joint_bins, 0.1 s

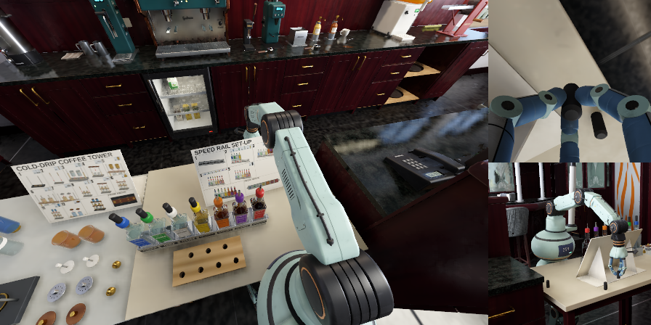R joints 12 66 51 2 58 61, 649 -137 835, -1 0 -100, 28 -96 -1, 12, tips 0 -12 146, 13 7 146, -13 8 146. Torso joints 305. Base. Camera 40 179 1552, 58 -26 -77, -41 -91 0

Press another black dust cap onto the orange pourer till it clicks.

126 116 138 128 130 131 1 128 128 128 128 128 128 128 128 128 128 128 128 128
